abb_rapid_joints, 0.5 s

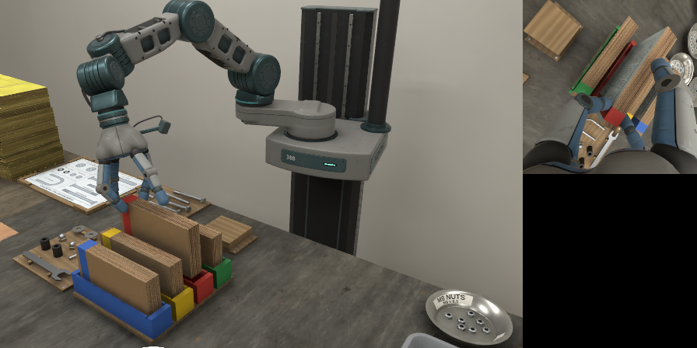R joints 78 -56 47 69 -41 57 32, 590 -205 167, 14 33 -93, 95 -32 3, 24, tips 0 -9 157, 97 0 156, 0 34 157, -98 0 156. Torso joints 580. Base. Camera 1273 377 620, -83 -36 -41, -40 91 1
MoveAbsJ [77.7,-56.2,46.7,69.1,-40.5,56.7,32.4], vmax, fine, tool0;
g_MoveTo 23.6;
Set_thumb [0.0,-8.6,156.6];
Set_index [97.0,0.0,155.8];
Set_middle [0.0,34.0,157.0];
Set_ring [-97.6,0.0,155.6];
Set_torso [580.2];
Set_base [0.0,0.0,0.0];

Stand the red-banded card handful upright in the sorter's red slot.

MoveAbsJ [79.3,-58.6,49.8,70.5,-36.3,52.8,28.0], vmax, fine, tool0;
g_MoveTo 8.9;
Set_thumb [0.0,10.8,144.3];
Set_index [97.0,0.0,155.7];
Set_middle [0.0,-2.2,138.0];
Set_ring [-97.2,0.0,155.7];
Set_base [0.1,0.0,0.0];
